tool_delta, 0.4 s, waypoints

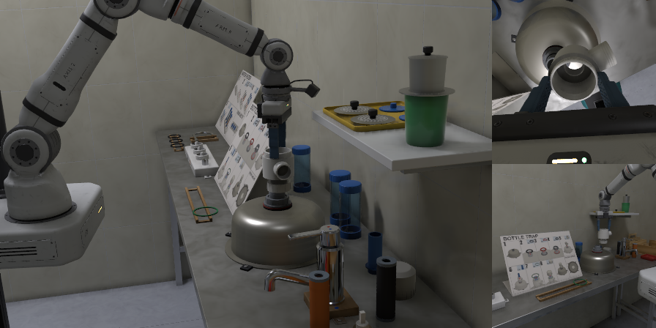R 58 379 1412, -2 100 -1, -27 -1 -96, 65. Base. Camera 1450, -1 28 96, 100 5 0

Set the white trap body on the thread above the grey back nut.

R492471500500500500489 B499500500
